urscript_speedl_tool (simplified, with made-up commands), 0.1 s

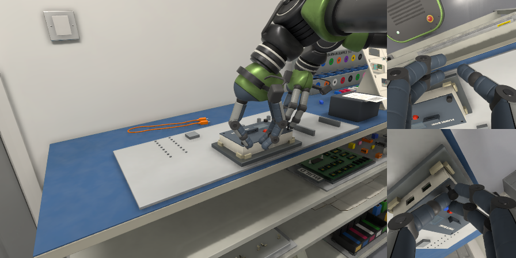R 241 232 612, -37 87 -34, 3 -35 -93, 0, tips 0 -9 145, 12 12 147, -12 3 144. L 115 204 439, 0 100 0, -100 0 -2, 14, tips 0 16 145, 12 -15 147, -12 -15 146. Base. Camera 308, -3 36 93, 100 7 0

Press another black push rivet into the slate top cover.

right: speedl(in_tool([0.000, 0.000, 0.000, 0.00, 0.00, 0.00]), a=5)
right: rq_move(255)
right: set_thumb([0.000, 0.000, 0.000])
right: set_index([0.000, 0.000, 0.000])
right: set_middle([0.000, 0.000, 0.000])
left: speedl(in_tool([0.000, 0.000, 0.000, 0.00, 0.00, 0.00]), a=5)
left: rq_move(227)
left: set_thumb([0.000, 0.000, 0.000])
left: set_index([0.000, 0.000, 0.000])
left: set_middle([0.000, 0.000, 0.000])
set_base([0.000, 0.000, 0.00])
